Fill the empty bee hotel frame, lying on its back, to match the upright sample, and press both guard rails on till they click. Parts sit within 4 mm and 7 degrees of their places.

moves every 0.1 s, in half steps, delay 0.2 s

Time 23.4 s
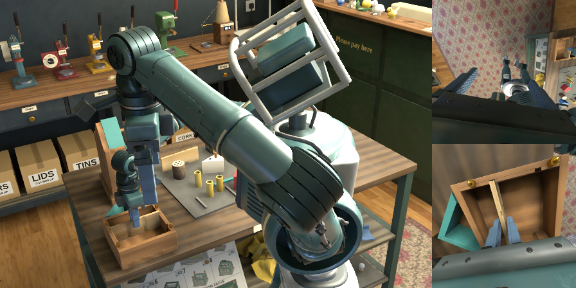C529 R428723534500600500546500411015e477649587 L469605409499600500491500600110e522582367

R501458502500502500504
R507446510500510500500
R515446521499518498500
R520464530499528498500
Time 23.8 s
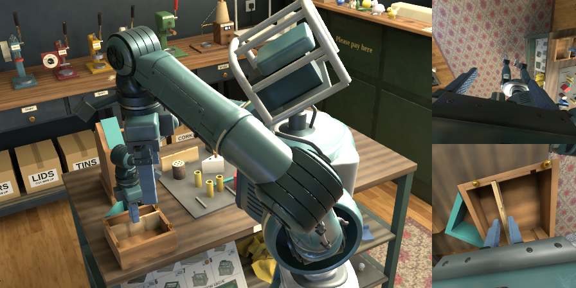C529 R428715534500600500543500410019e478646588 L469605409499600500491499600110e522582367

R523484538500534500500
R525496541500536500500
R525500541500536500500
R526500538500536500500
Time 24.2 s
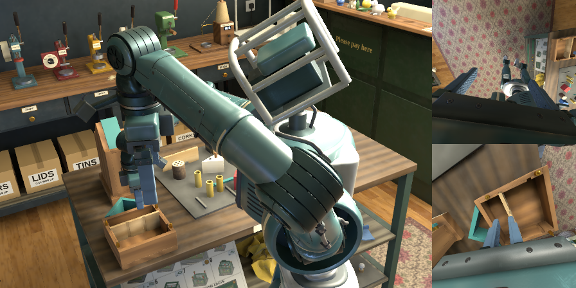C529 R433710542500600500521500402019e486644594 L469605409499600500491499600110e522582367

R526500538500538500500
R524500539499538498500
R524500539499536498500
R526502538500536500500
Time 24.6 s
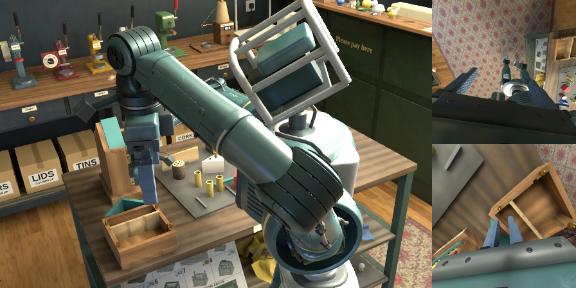C529 R439709551500600500493500400019e495644599 L469605409499600500491499600110e522582367

R527502540500536500500
R527500540500536500500
R524500539500536500500
R524500539500538500500
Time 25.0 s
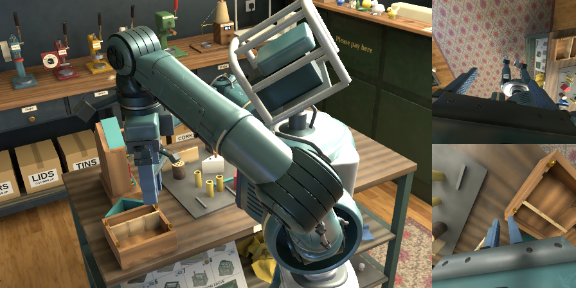C529 R445709561500600500463499407019e504643603 L469605409499600500491499600110e522582367

R524500539499538498500
R525502541499536498500
R525502541502536499500
R524500539502536499500
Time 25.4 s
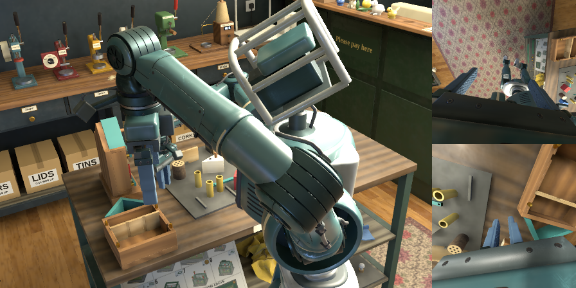C529 R451710570500600499438500422019e514642606 L469605409499600500491499600110e522582367

R522500540500536500500
R521500541500538500500
R516502541500538500500
R513502543500536500500
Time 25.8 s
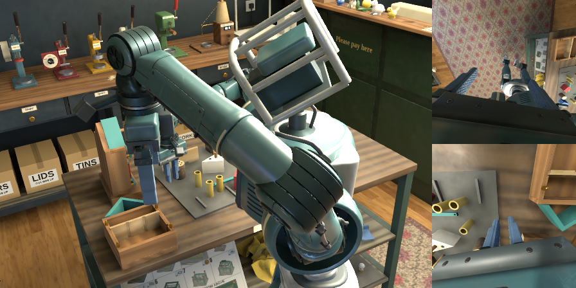C529 R456710579500600500418500442019e522640607 L469605409499600500491499600110e522582367

R511502544499536498500
R508502543499536498500
R506502544500536500500
R503502546500536500500e518504500 Le502500499
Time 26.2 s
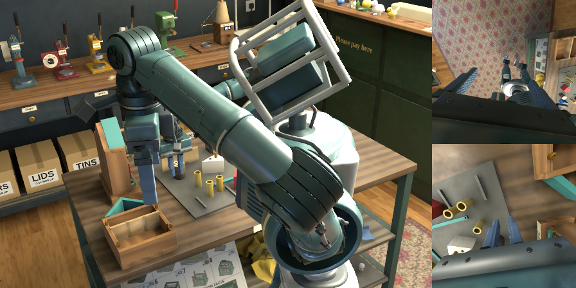C529 R458710588500600499406500466019e528639607 L469605409499600500491500600110e522582367

R499502547500538500500
R496502547500538500500
R499504547500536500500
R497502548500536500500
